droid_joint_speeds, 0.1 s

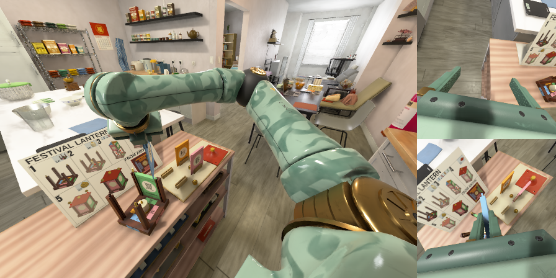R joints 118 36 -93 115 113 -124 -35, 527 -179 343, 58 -27 -77, -45 -89 -2, 11. L joints 29 80 -4 133 94 -94 -107, 466 372 293, 67 -1 -74, 0 -100 1, 110. Torso joints 315. Base. Head -45 33. Camera 138 -63 571, 59 -59 -54, -71 -71 0

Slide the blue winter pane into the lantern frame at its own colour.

[-0.28, 0.05, 0.35, 0.18, -0.30, 0.27, -0.74, 0.92, 0.00, -0.01, -0.01, -0.01, 0.00, 0.00, -0.01, 0.00, 0.000, 0.000, 0.000, 0.00, 0.00, 0.00]
